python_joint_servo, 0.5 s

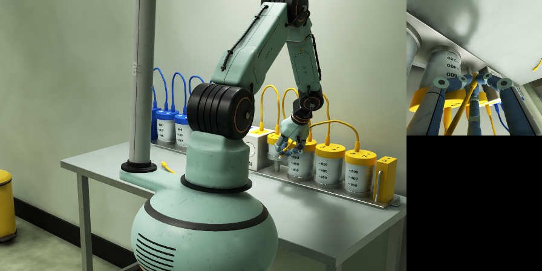R joints -9 44 98 63 29 -152, 565 201 117, 22 48 -85, -30 86 41, 8, tips 0 -12 144, 10 6 145, -11 7 145. Torso joints 315. Base. Camera -970 -802 676, 72 64 -27, 67 -75 0
arm.servo_j([-0.153, 0.773, 1.718, 1.102, 0.503, -2.648])
arm.gripper.move(0.008)
arm.move_thumb(0.000, -0.012, 0.144)
arm.move_index(0.010, 0.006, 0.145)
arm.move_middle(-0.011, 0.007, 0.145)
torso.move(0.315)
base.move(0.000, 0.000, 0.000)

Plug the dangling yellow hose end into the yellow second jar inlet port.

arm.servo_j([-0.154, 0.773, 1.723, 1.110, 0.500, -2.657])
arm.gripper.move(0.043)
arm.move_thumb(0.000, 0.021, 0.118)
arm.move_index(-0.030, -0.017, 0.102)
arm.move_middle(0.029, -0.017, 0.102)
